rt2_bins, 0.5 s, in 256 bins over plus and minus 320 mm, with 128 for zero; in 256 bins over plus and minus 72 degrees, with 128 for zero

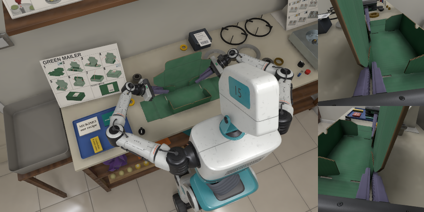R 538 -108 30, -1 85 -53, 100 1 0, 6. L 538 95 30, -1 -85 -53, -100 1 1, 6. Base. Camera -202 395 1280, 46 -16 -87, -36 -93 -2

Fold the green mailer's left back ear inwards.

0 128 128 128 128 128 128 124 128 128 128 128 128 128 255 128 128 128
